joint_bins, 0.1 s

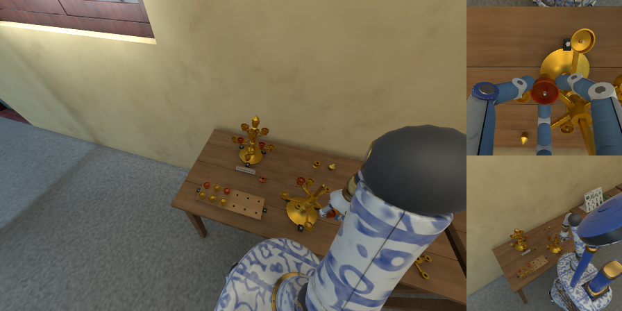R joints -31 20 -44 132 22 36 -98, 389 -53 186, 0 -2 -100, 36 93 -1, 32, tips 0 -23 146, 21 12 146, -21 12 146. Torso joints 546. Base. Camera 9 185 828, 57 28 -78, 44 -90 0

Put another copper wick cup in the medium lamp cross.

129 129 129 128 129 127 127 30 128 128 128 128 128 128 128 128 128 128 128 128 128
